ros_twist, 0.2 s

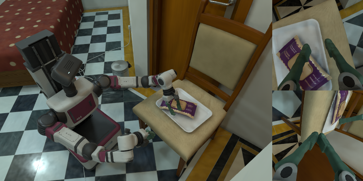R 553 125 581, 13 76 -64, 12 63 77, 0. L 562 351 572, 53 -10 -84, -19 -98 0, 38. Camera 839 -259 1454, -48 49 -73, 75 65 -6

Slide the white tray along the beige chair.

right_twist: {linear: {x: 0.000, y: 0.000, z: 0.000}, angular: {x: 0.00, y: 0.00, z: 0.00}}
right_gripper: {position: 0.000}
left_twist: {linear: {x: 0.004, y: -0.006, z: -0.093}, angular: {x: 0.00, y: 0.00, z: 0.00}}
left_gripper: {position: 0.038}
